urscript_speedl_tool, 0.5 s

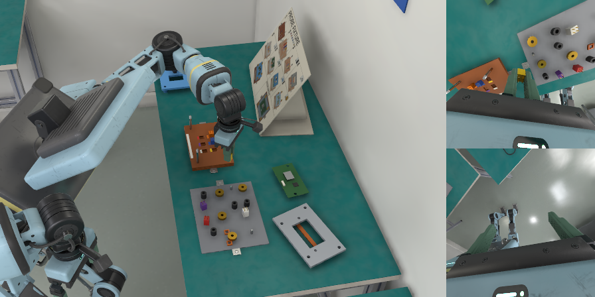R -287 990 620, 0 100 0, -29 0 -96, 110. L 23 1218 1217, 0 100 0, -43 0 -90, 15. Base. Camera 1337, 0 70 72, 100 0 0

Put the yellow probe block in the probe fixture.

speedl(in_tool([0.000, 0.000, 0.000, 0.00, 0.00, 0.00]), a=5) # right
rq_move(0) # right
speedl(in_tool([-0.105, -0.110, -0.009, 0.01, 0.01, -0.70]), a=5) # left
rq_move(255) # left
set_base([0.000, 0.000, 0.000])
